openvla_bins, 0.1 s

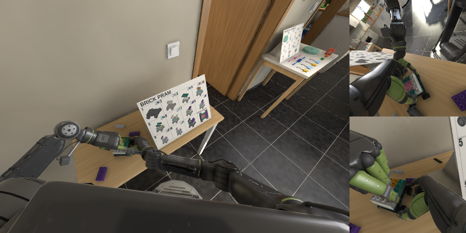R -244 173 658, -73 41 54, -2 -81 59, 51, tips 17 3 125, 16 94 126, 7 44 68, -10 41 61, -21 40 55. L -286 163 582, -1 51 86, -100 -1 0, 51, tips 15 -2 124, 15 -91 125, 6 -44 73, -10 -41 64, -21 -39 59. Base. Camera 1425, 0 -59 -81

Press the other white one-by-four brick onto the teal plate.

128 128 128 128 128 128 94 128 128 128 128 128 128 128 128 128 128 128 128 128 128 128 124 117 133 135 128 128 140 128 130 128 128 126 128 128 128 129 128 128 129 128 128 128 128 128 128
